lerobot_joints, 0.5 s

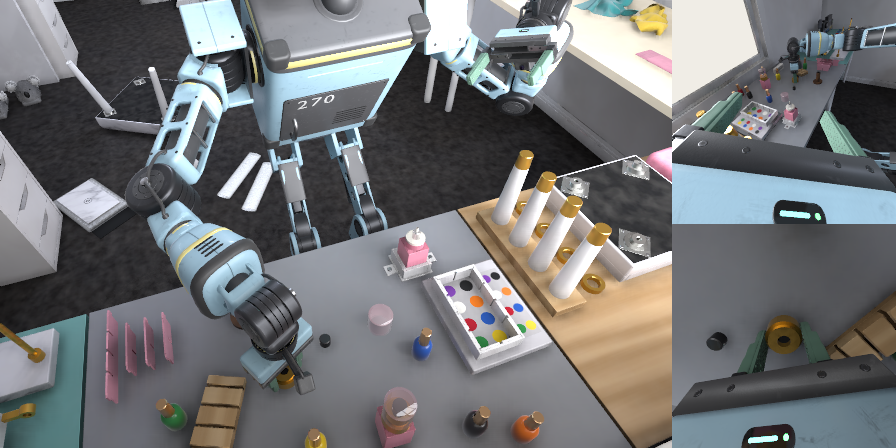R joints 104 34 -69 64 -108 92 0, 644 -300 17, 0 0 -100, 46 -89 0, 45. L joints 49 48 29 144 -76 76 -22, 376 236 325, 51 -82 -27, -84 -42 -34, 110. Torso joints 333. Base. Camera 951 -308 737, -62 22 -75, 35 94 -2
{"right_j1.pos": 103.6, "right_j2.pos": 33.7, "right_j3.pos": -69.0, "right_j4.pos": 63.8, "right_j5.pos": -108.3, "right_j6.pos": 92.3, "right_j7.pos": -0.3, "right_grip.pos": 41, "left_j1.pos": 48.7, "left_j2.pos": 48.1, "left_j3.pos": 29.3, "left_j4.pos": 143.8, "left_j5.pos": -75.7, "left_j6.pos": 75.8, "left_j7.pos": -22.0, "left_grip.pos": 100, "t1.pos": 332.8, "forward.pos": 0.0, "left.pos": 0.0, "turn_left.pos": 0.0}

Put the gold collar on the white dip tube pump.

{"right_j1.pos": 109.7, "right_j2.pos": 33.5, "right_j3.pos": -68.5, "right_j4.pos": 73.0, "right_j5.pos": -104.6, "right_j6.pos": 100.9, "right_j7.pos": -7.3, "right_grip.pos": 32, "left_j1.pos": 48.7, "left_j2.pos": 48.1, "left_j3.pos": 29.3, "left_j4.pos": 143.8, "left_j5.pos": -75.8, "left_j6.pos": 75.8, "left_j7.pos": -22.0, "left_grip.pos": 100, "t1.pos": 332.8, "forward.pos": -0.1, "left.pos": -0.1, "turn_left.pos": 0.0}
